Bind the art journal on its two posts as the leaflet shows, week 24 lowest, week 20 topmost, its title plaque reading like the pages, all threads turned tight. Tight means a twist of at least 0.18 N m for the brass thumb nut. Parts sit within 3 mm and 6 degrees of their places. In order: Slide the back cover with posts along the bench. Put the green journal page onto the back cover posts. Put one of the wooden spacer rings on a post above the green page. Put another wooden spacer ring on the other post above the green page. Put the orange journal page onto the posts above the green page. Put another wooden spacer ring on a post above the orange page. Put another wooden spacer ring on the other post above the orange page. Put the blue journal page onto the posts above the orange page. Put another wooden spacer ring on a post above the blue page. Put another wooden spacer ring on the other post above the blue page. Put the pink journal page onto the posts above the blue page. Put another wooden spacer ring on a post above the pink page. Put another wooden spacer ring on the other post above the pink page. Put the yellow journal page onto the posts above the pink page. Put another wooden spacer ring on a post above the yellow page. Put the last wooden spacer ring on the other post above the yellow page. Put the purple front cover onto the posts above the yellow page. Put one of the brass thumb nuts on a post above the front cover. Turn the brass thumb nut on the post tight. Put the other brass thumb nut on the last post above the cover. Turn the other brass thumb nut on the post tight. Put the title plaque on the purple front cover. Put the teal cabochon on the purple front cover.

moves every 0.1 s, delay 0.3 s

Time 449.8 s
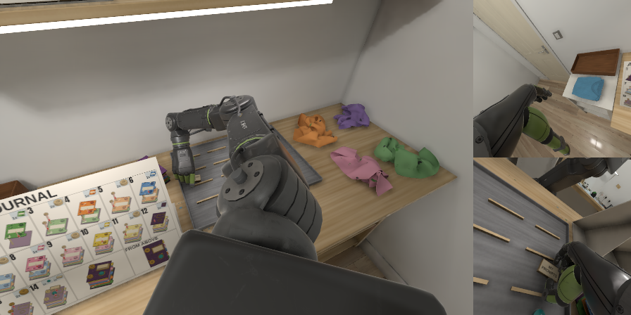C545 R457653375500600500522500402018t516524607i517570607m506543574r490540566l478539559e502573361 L371523207499600500597501474096t515512623i521394624m504394625r487393622l472396602e421517141 E425545

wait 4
Rt501505500i501495500
hold
Ri501495500
Rt500498500i500499500
Rt500500499i500497499
Rt500502498i500496498m500500497r500500497l501501498
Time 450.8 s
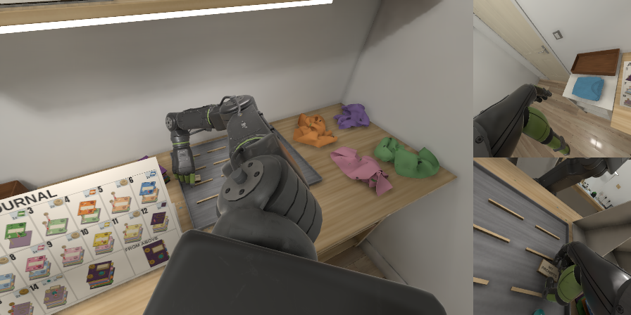C545 R457653375500600500522500402013t517527607i518566608m506543574r490540566l478539559e502573361 L371523207499600500597501474096t515512623i521394624m504394625r487393622l472396602e421516141 E425545

hold
Rt501505498i501495498m500500497r500500497l501500497
Rt500505498i501494498m500500497r500500497l500500498
Rm500500497l500500498
Rm500500497r500500497l500500498
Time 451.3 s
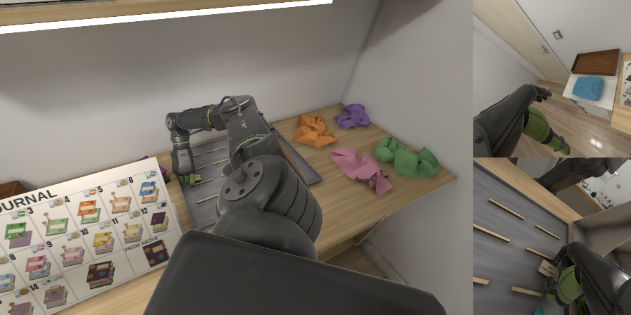C545 R457653375500600500522500402013t517527606i517566608m506544571r490540563l479540557e502573361 L371523207499600500597501474096t515512623i521394624m504394625r487393622l472396602e421516141 E425545

R501497499m500500497r500501497l501501498
R500489499
R499479499501502500500m500500497r500501497l500501498
R496473500501508500500
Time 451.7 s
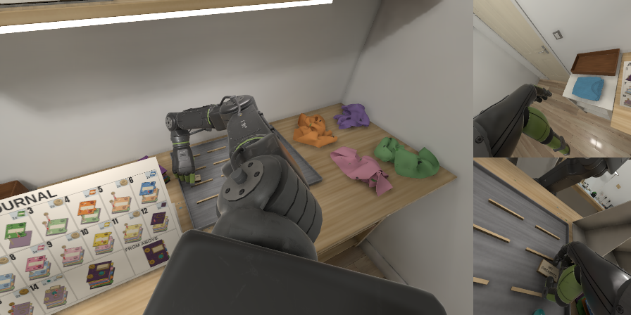C545 R457653375500600500522500402013t517527607i517566608m507544568r490540560l479540554e502572361 L371523207499600500597501474096t515512623i521394624m504394625r487393622l472396602e421517141 E425545

R493471500500514500500
R489473501499521500500i501493497m500501498r500501499l500501498
R485476502500526501500
R483479503500529501500
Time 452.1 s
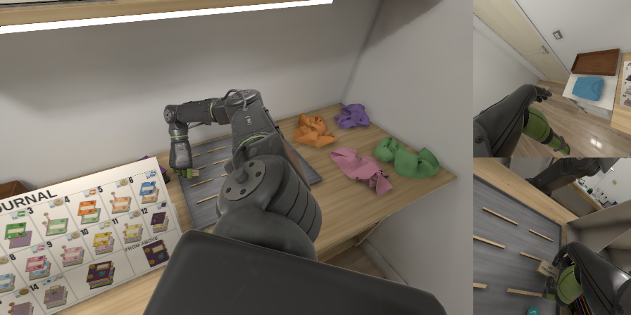C545 R455643375500600501511501401013t517527607i517566608m507544565r490541557l478541552e506568362 L371523207499600500597501474096t515512623i521394624m504394625r487393622l472396602e421517141 E425545

R483482502500530501500r499501499
R483487502500530500500
R483492502500530500500
R483496503500530501500
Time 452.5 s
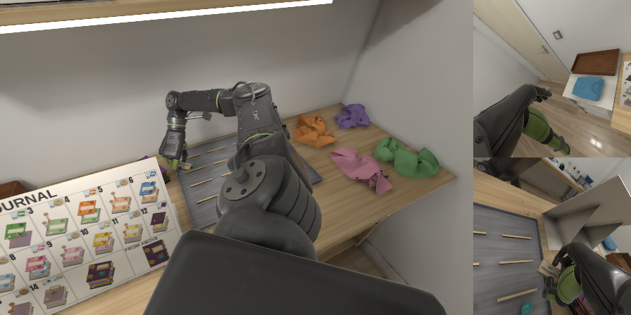C545 R448635377500600500470500405013t517527607i517566608m507545563r490542556l478542551e511564363 L371523207499600500597501474096t515512623i521394624m504394625r487393622l472396602e421517141 E425545

R483498503500530501500
R483498503501531501500
R483499502501531501500
R484499502500530501500
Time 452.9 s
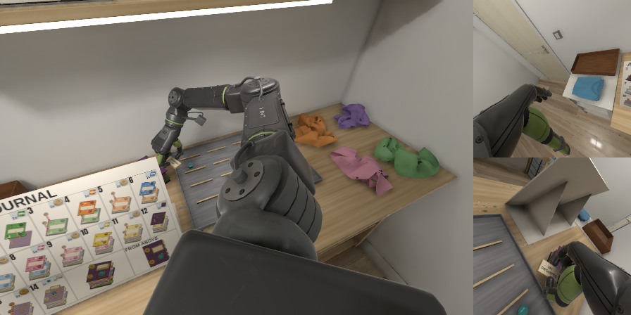C545 R440633378500600500432500427013t517527607i517566608m507545563r489542556l478542551e515562363 L371523207499600500597501474096t515512623i521394624m504394625r487393622l472396602e421517141 E425545

R484499502500530501500
R483499503500530501500
R483499503500530501500
R483499502501530500500
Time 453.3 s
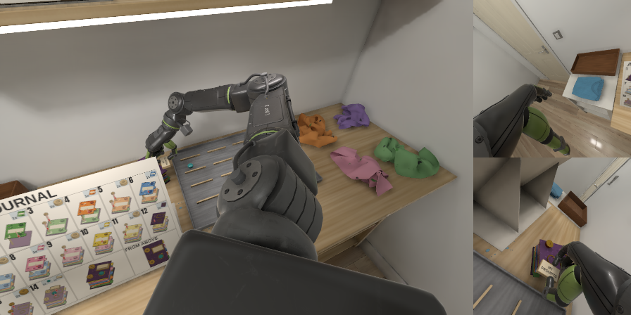C545 R432633380500600500406500465013t517527607i517566608m507545563r489542556l478542551e519559363 L371523207499600500597501474096t515512623i521394624m504394625r487393622l472396602e421517141 E425545

R483499502501531500500
R482499502500530501500
R483499502500529501500e488504501
R484500503500529501500e484505501
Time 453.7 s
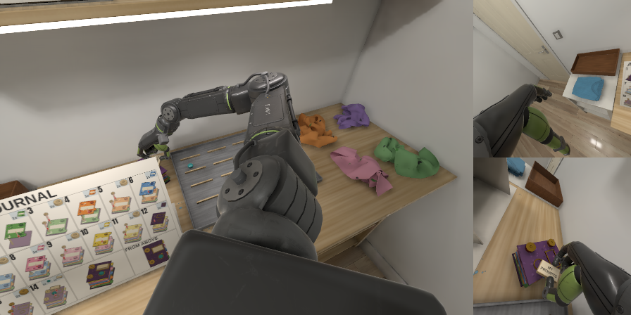C545 R425634381501600500400501509013t517527607i517565608m507545563r489542556l478542551e518560363 L371523207499600500597501474096t515512623i521394624m504394625r487393622l472396602e421517141 E425545

R484500503500528501500
R488501502501522500500
R492501502501516500500
R496500501500509500500
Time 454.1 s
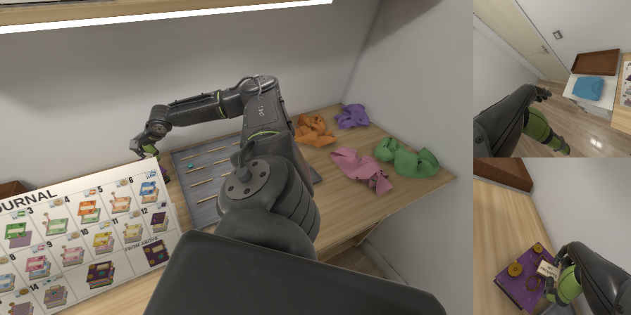C545 R417634383500600500413500549013t517527607i517565608m507545563r489542556l478542551e512562363 L371523207499600500597501474096t515512623i521394624m504394625r487393622l472396602e421516141 E425545

hold
R501498499
R501498499501500500500
R501498499
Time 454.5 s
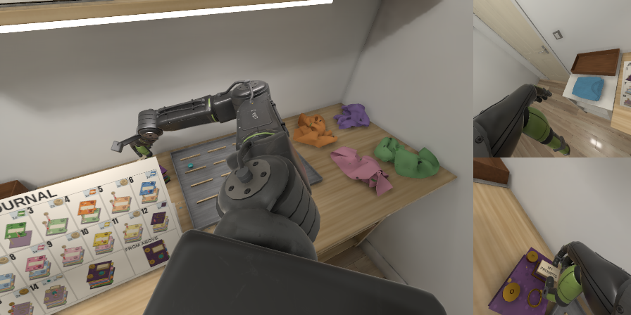C545 R415635383500600500421500561013t517527607i517565608m507545563r489542556l478542551e509564363 L371523207499600500597501474096t515512623i521394624m504394625r487393622l472396602e421516141 E425545

hold
hold
hold
hold
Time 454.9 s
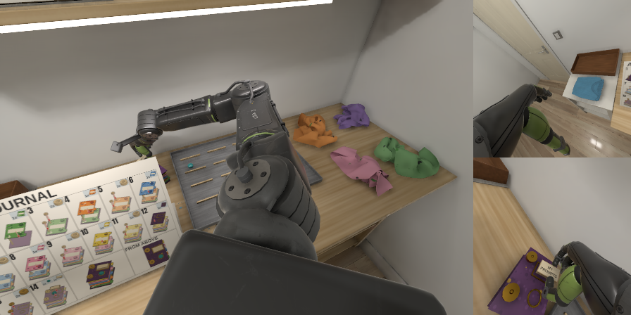C545 R415635383500600501421500561013t517527607i517565608m507545563r489542556l478542551e509564363 L371523207499600500597501474096t515512623i521394624m504394625r487393622l472396602e421516141 E425545

hold
R502501499497500502500
R502503499495499505500
R502503500494499506500
R501503499493499506500
R501503499494499505500
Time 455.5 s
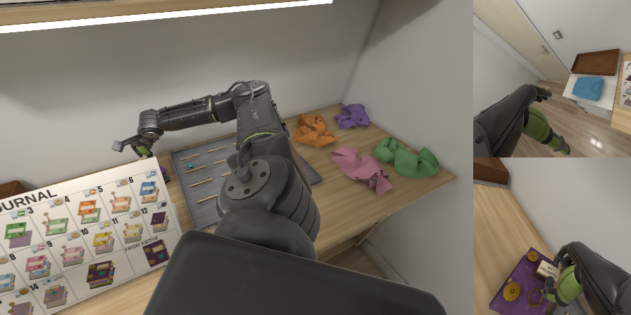C545 R415636383497600497421499561013t517527607i517565608m507545563r489542556l478542551e510564363 L371523207500600500597501474096t515512623i521394624m504394625r487393622l472396602e421516141 E425545

R501501500496500504500
R501499500498500502500
R501499499
hold
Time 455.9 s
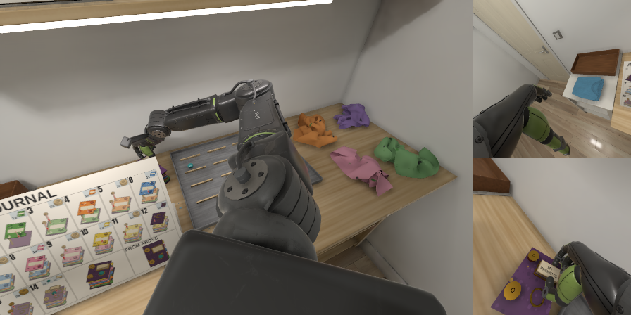C545 R415637383490599488420499560013t517527607i517565608m507545563r489542556l478542551e512564363 L371523207499600500597501474096t515512623i521394624m504394625r487393622l472396602e421516141 E425545

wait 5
R501499498
R501500498
R501500499
R501500499
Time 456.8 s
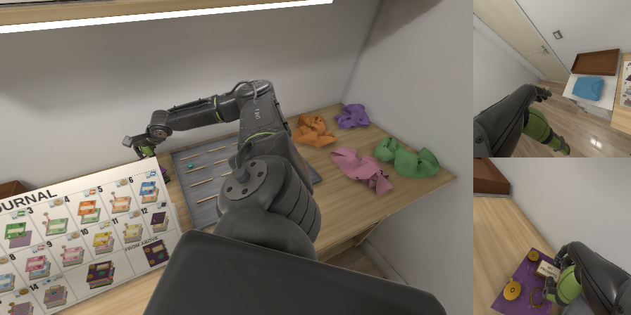C545 R415637383489599487420499560013t517527607i517565608m507545563r489542556l478542551e512564363 L371523207499600500597501474096t515512623i521394624m504394625r487393622l472396602e421516141 E425545

R501500499
R500501499
R500501499
R501501499
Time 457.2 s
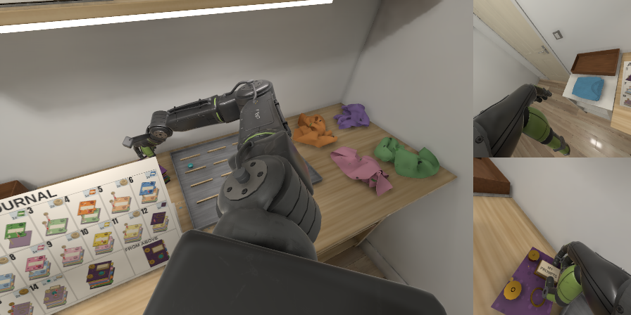C545 R415638383489599487420499560013t517527607i517565608m507545563r489542556l478542551e512564363 L371523207499600500597501474096t515512623i521394624m504394625r487393622l472396602e421516141 E425545

hold
R501498499
Rt498505498r500501500
hold
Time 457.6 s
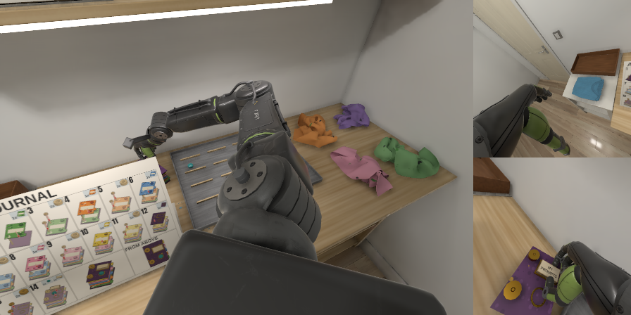C545 R415639383489599487420499560013t517527607i517566608m507545563r489542556l478542551e511564363 L371523207499600500597501474096t515512623i521394624m504394625r487393622l472396602e421516141 E425545

hold
hold
hold
R501499498t499504498i501495498
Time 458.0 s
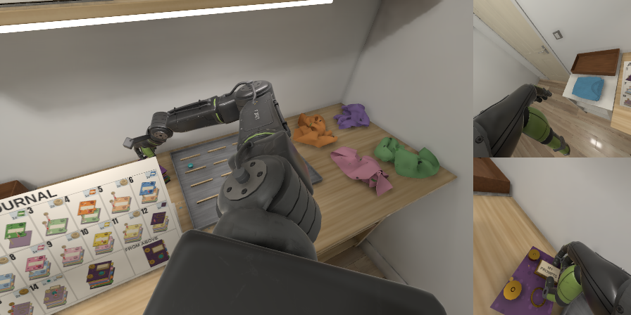C545 R415639383489599487420499560013t517527607i517566608m507545563r490543556l478542551e511564363 L371523207500600500597500474096t515512623i521394624m504394625r487393622l472396602e421516141 E425545

Rt500501499i501498499
Rt500499500i500501500
Rt500496501i500503500
Rt499496500i499504500
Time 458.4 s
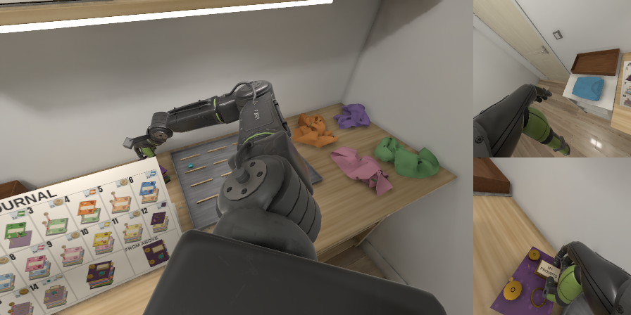C545 R415639383489599488420499560013t517527607i517566608m507545563r490543556l478542551e511564363 L371523207499600500597501474096t515512623i521394624m504394625r487393622l472396602e421516141 E425545

Ri499504500m500500502r500499501l500499501
R500498499t500499499m500499506r500500503
Rm500498507r500499504l501498505
Rm500499507r500499503l501499503
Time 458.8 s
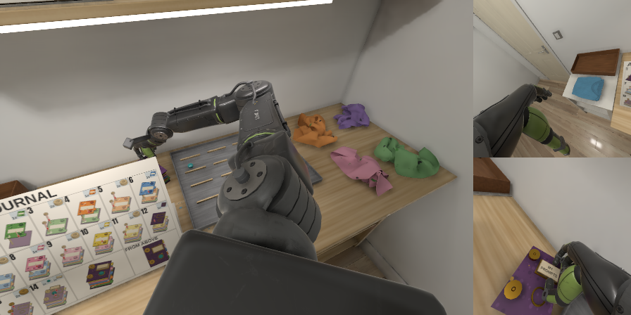C545 R415639383489599487420499560019t516523607i517569608m507545563r490543556l478542551e511564363 L371523207499600500597501474096t515512623i521394624m504394625r487393622l472396602e421516141 E425545

Rm500500505r500498506l501499506
Rt500501500m500501504
Rr500499505l500499504
Rr500500502l500500502
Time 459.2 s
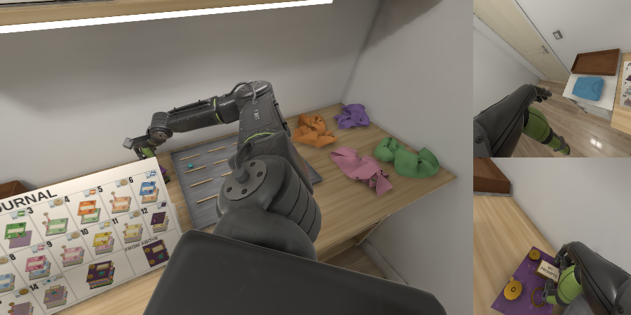C545 R415639383489599487420499560019t516523606i517570608m507543572r490541561l478540555e511564363 L371523207499600500597501474096t515512623i521394624m504394625r487393622l472396602e421516141 E425545

R501497499r500500502
R503489499500498500500r500500501
R506481500501495500500t500502500i500499500
R514484502502488500500t501502499i501497499m500500499r500500499
R521492503503482500500t501502500m499500500r500499500
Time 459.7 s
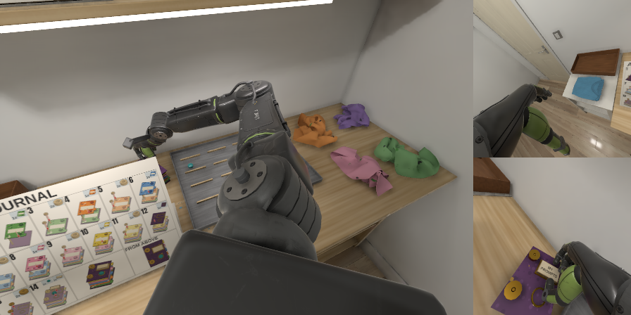C545 R415638383489599487420499560018t516524606i517570608m506544574r490541566l478539559e512564363 L371523207499600500597501474096t515512623i521394624m504394625r487393622l472396602e421516141 E425545

R524502505504479500500r500500499
R525509505504477500500i500499500m500500501r500500501
R525512506504477500500t500501500i500498500m501500500r500501500
R525511506504477500500t500499500i499500500
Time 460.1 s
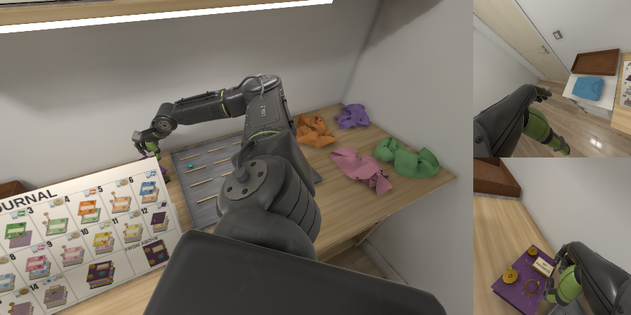C545 R422633385492599489410497543015t517526606i518568607m506544574r490540566l478539559e518559363 L371523207499600500597501474096t515512623i521394624m504394625r487393622l472396602e421516141 E425545

R526511506504476500500t500502499i500498499m500500499r500500499
R527511505504474500500t500501500i500500501m499500500r500499500
R529511506504471499500t500501500
R531510506504470499500t500499501i500501501m500500501
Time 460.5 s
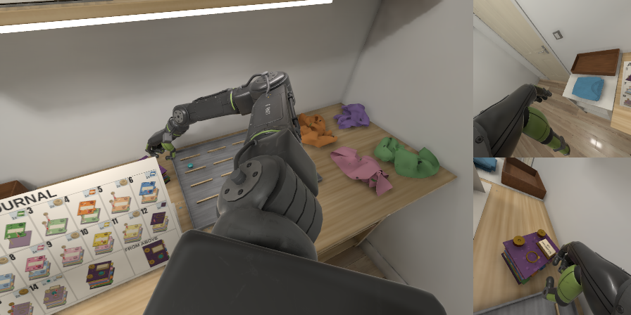C545 R432639388495600493401496510014t517526606i517567607m507544574r490541566l478540559e521559362 L371523207499600500597501474096t515512623i521394624m504394625r487393622l472396602e421516141 E425545

R529509506504472499500t500499500
R525509505503477499500
R517507503502484499500
R511504501501490499500
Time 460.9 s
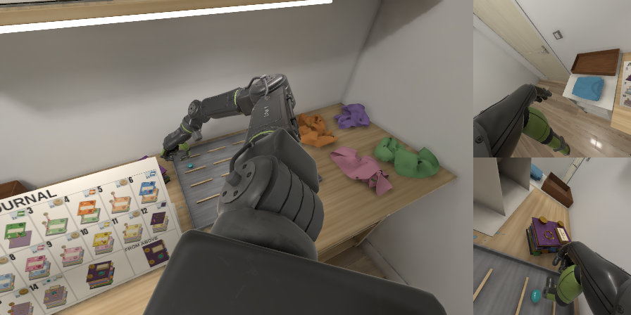C545 R445644391498600497405497469013t517527606i518567608m506544574r490540566l478540559e520561362 L371523207499600500597501474096t515512623i521394624m504394625r487393622l472396602e421516141 E425545

R505501500501495499500
hold
R501498499
hold
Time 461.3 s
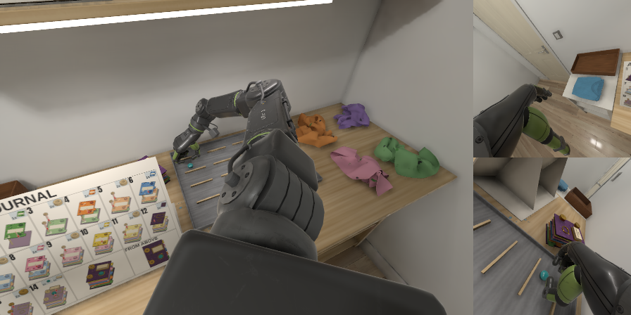C545 R451647393499600499414499449014t517527606i517567608m506544574r490540566l478540559e518564362 L371523207499600500597501474096t515512623i521394624m504394625r487393622l472396602e421517141 E425545

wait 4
R500504499
R501509499
R501511499
R500510499
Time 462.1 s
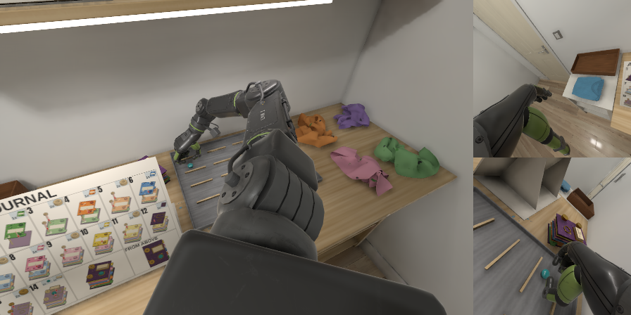C545 R452647393500600500414499449014t517527606i517567608m506544574r490540566l478540559e517564362 L371523207499600500597501474096t515512623i521394624m504394625r487393622l472396602e421516141 E425545

R500508499
R501505499
R501502498
hold
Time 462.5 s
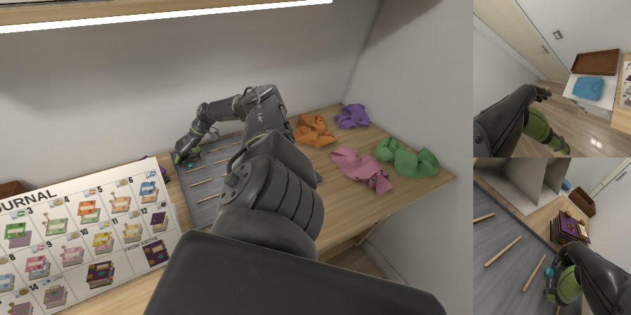C545 R452653393500600499414499449014t517527606i517567608m506544574r490540566l478540559e515567362 L371523207499600500597501474096t515512623i521394624m504394625r487393622l472396602e421516141 E425545

hold
Rt500505500i500495500
hold
Ri500495500
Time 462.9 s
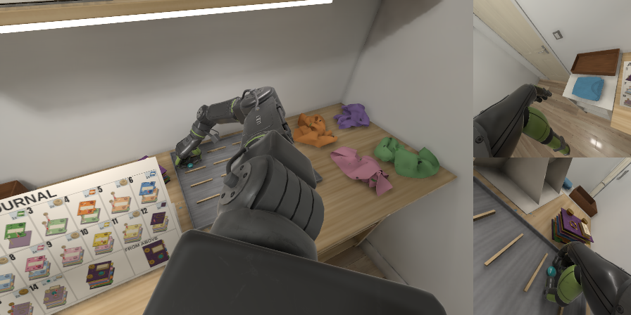C545 R452654393500600499414499449014t517527606i517567608m506544574r490540566l478540559e515568362 L371523207499600500597501474096t515512623i521394624m504394625r487393622l472396602e421517141 E425545

Rt500501500i501495500
Rt500499499i500498498m500500499
Rt500502498i501496497m500500497r500501498l501500498
Rr500500497
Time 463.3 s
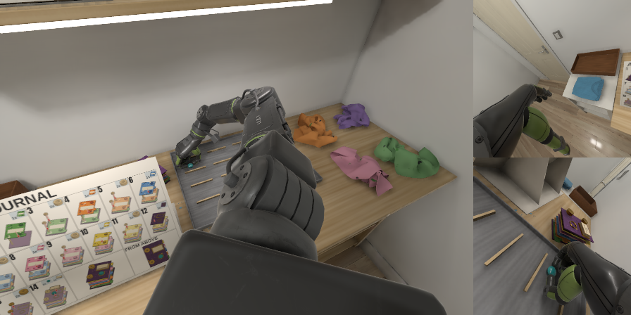C545 R452654393500600500414499449008t517530607i518563609m506544574r490540566l478540559e515568362 L371523207499600500597501474096t515512623i521394624m504394625r487393622l472396602e421517141 E425545

Rt501504498i501496499m500500497l501500497
Rt501504498m500500497r500500497
Rm500500497r500500497l500500498
Rm500500497l500500498
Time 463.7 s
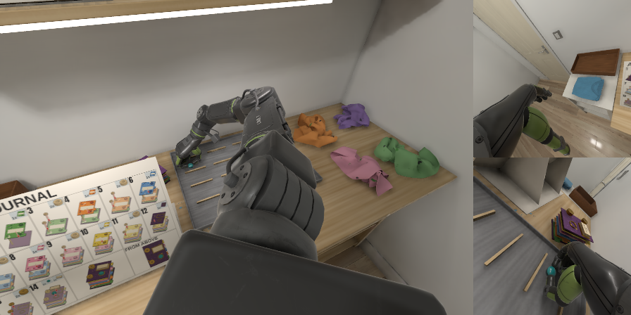C545 R452654393500600500414499449008t518530606i518562607m506544571r490540563l479540557e515568362 L371523207499600500597501474096t515512623i521394624m504394625r487393622l472396602e421516141 E425545

R500498499t500503498m500500497r500500497l500500498
R500490499
R500480499m500500497r500501497l500501498
R500469498
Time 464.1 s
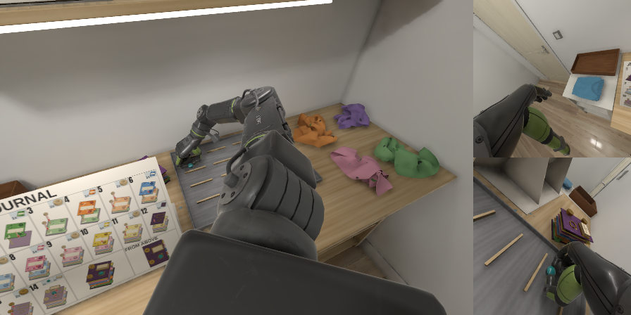C545 R452654393500600499414499449008t518531606i518563608m506544568r490540560l479540555e515568362 L371523207499600500597501474096t515512623i521394624m504394625r487393622l472396602e421517141 E425545

R498463496m500500497r500501498l500501498
R491464492
R482470487
R472480481m500501499r500501499l500501499
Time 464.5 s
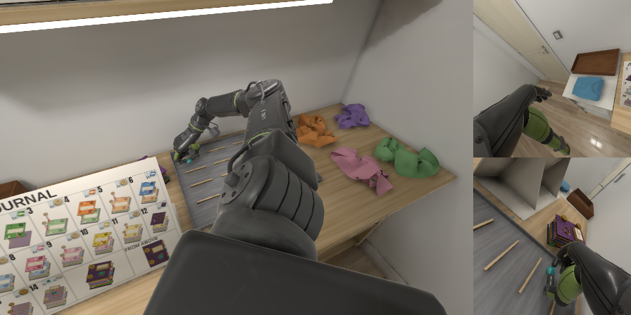C545 R451642392500600500414500449008t518531606i518563608m506544564r490541558l478541553e520561362 L371523207499600500597501474096t515512623i521394624m504394625r487393622l472396602e421516141 E425545

R465489477
R462497475
R462499475r499502499e479510501
R468501478e479508501
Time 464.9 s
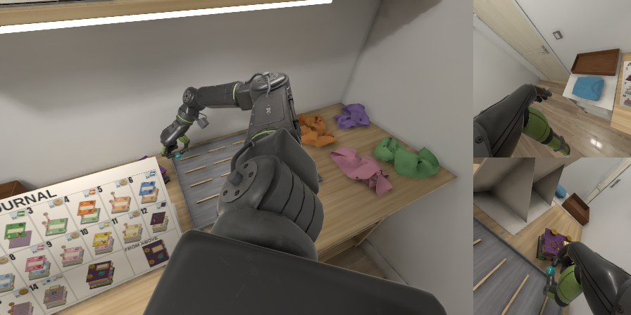C545 R440634385500600500414500449008t518531606i518563608m506545563r490541557l478542551e518561363 L371523207499600500597501474096t515512623i521394624m504394625r487393622l472396602e421517141 E425545

R475501482
R485502488
R492500493
R496500496
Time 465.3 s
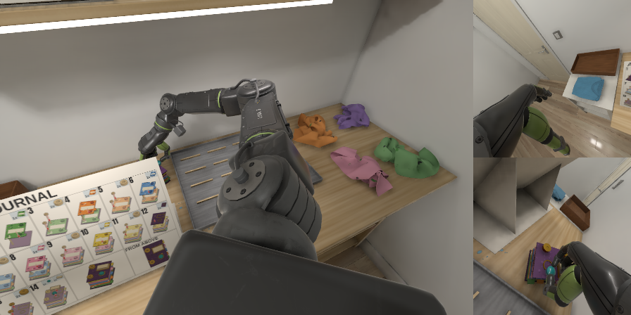C545 R426635376500600499414500449008t518531606i518563608m506545563r490543556l478542551e511564363 L371523207500600500597500474096t515512623i521394624m504394625r487393622l472396602e421516141 E425545

hold
hold
hold
hold
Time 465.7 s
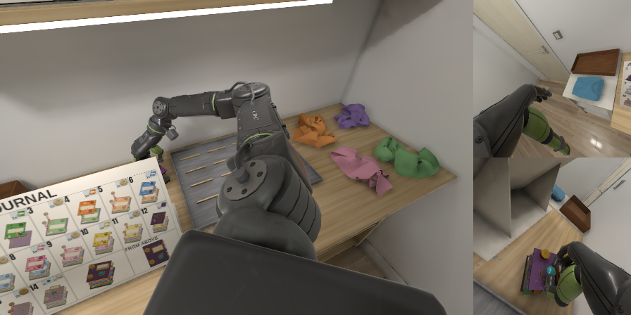C545 R423635375500600499414500449008t518531606i518563608m506545563r490543556l478542551e509565363 L371523207499600500597501474096t515512623i521394624m504394625r487393622l472396602e421516141 E425545

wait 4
R501500499
R501502499
R501504500500500501500
R501504500499500502500
R501503500
hold
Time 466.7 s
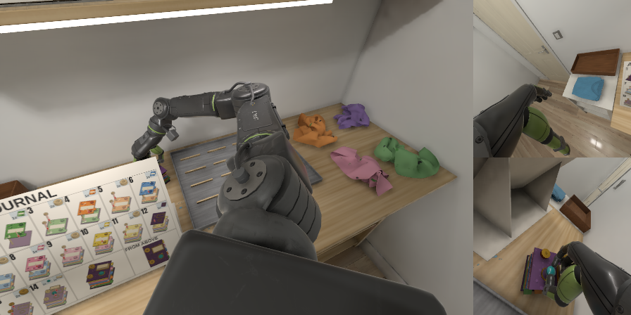C545 R423636375500600500414499449008t518531606i518563608m506545563r490543556l478542551e509566363 L371523207499600500597501474096t515512623i521394624m504394625r487393622l472396602e421516141 E425545

R500500498
R500499498
hold
hold
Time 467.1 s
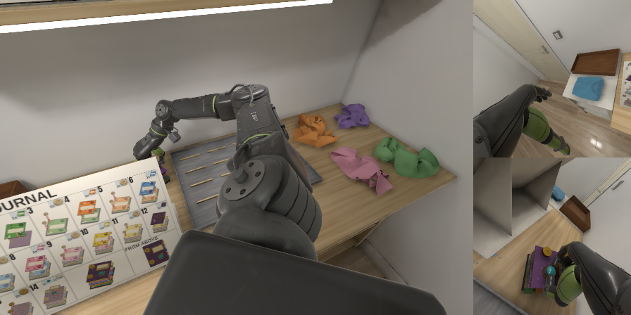C545 R423638375498600499414498449008t518531606i518563608m506545563r490543556l478542551e509566362 L371523207499600500597501474096t515512623i521394624m504394625r487393622l472396602e421516141 E425545

hold
R501499499
R501500499
R501501499
R500501499
R500501499
R501501499
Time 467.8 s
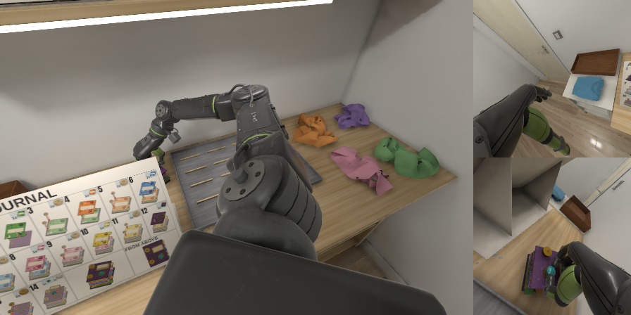C545 R423639375498600499414498449008t518531606i518563608m506545563r490543556l478542551e509567362 L371523207499600500597501474096t515512623i521394624m504394625r487393622l472396602e421516141 E425545

hold
R501500499
hold
R501498499
